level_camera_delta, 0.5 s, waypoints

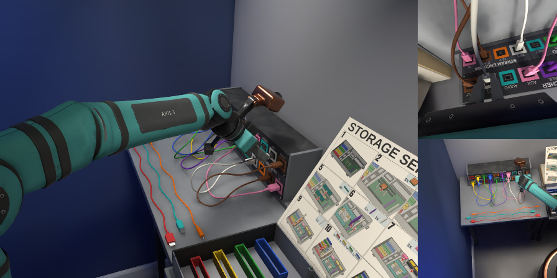R 158 508 838, 66 71 26, -36 0 93, 14. Camera 641, 1 48 88, 100 -2 0

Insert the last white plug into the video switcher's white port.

R511499504500500500486
